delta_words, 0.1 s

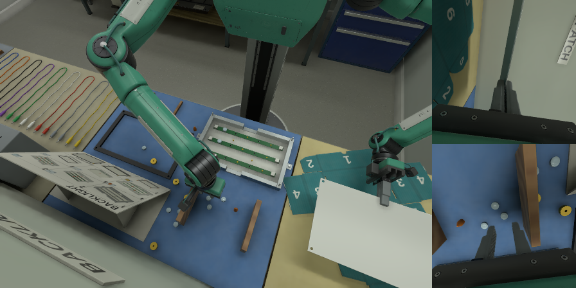R -51 710 216, 0 100 0, -92 0 38, 29. L 469 653 164, -37 0 -93, 1 -100 0, 1. Base. Camera 1549, -3 87 49, 100 3 0

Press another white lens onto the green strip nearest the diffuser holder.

R down 28 tipaway 0 L right 0 tipaway 0 close 1 B500500500
